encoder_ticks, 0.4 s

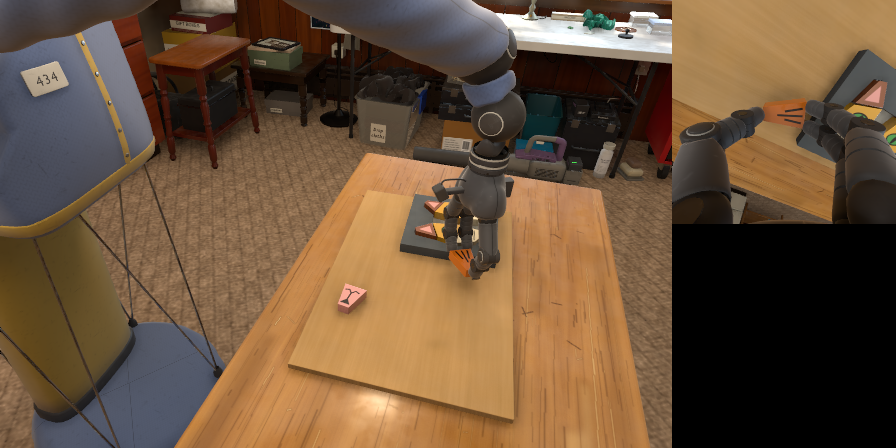R joints 110 5 -126 80 -60 25 49, 867 53 851, -1 -1 -100, -44 90 0, 52, tips 0 -38 176, 15 37 178, -15 37 178. Torso joints 608. Base. Camera 832 -646 1393, -24 78 -58, 96 29 0
3300,2104,610,2953,1370,2338,2607,52,0,-38,176,15,37,178,-15,37,178,608,0,0,2048

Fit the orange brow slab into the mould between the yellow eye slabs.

3330,1976,555,2917,1458,2429,2197,37,0,-28,174,15,29,176,-15,30,176,608,0,0,2048
